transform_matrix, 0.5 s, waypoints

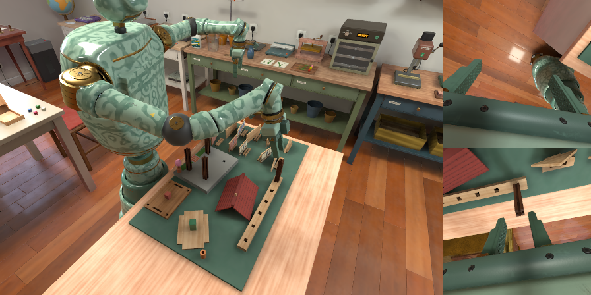R 647 -107 171, 29 -7 -96, 23 97 -1, 36. L 379 481 193, 0 0 -100, 0 -100 0, 110. Base. Camera 619 -767 710, -19 74 -64, 97 26 1
right matrix: -0.930 0.231 0.286 0.647 0.219 0.973 -0.074 -0.107 -0.296 -0.006 -0.955 0.171; gripper: 0.036
left matrix: 1.000 0.000 0.003 0.379 0.000 -1.000 0.002 0.481 0.003 -0.002 -1.000 0.193; gripper: 0.110
base: 0.000 0.000 0.000

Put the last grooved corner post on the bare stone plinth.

right matrix: -0.926 0.229 0.301 0.663 0.216 0.973 -0.075 -0.104 -0.310 -0.005 -0.951 0.161
left matrix: 1.000 0.000 0.003 0.378 0.000 -1.000 0.001 0.481 0.003 -0.001 -1.000 0.193
